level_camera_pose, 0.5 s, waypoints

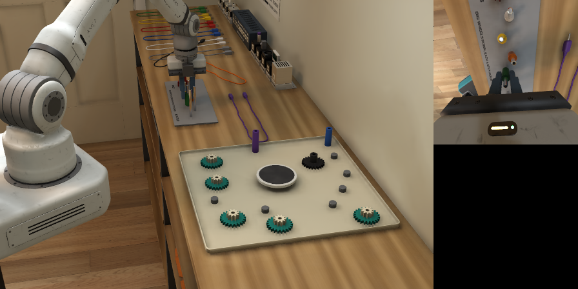R -97 790 1703, 0 100 0, 99 0 16, 17. Base. Camera 837, 0 49 87, 100 1 0
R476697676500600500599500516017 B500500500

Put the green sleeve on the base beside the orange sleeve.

R476698676500600500599500516031
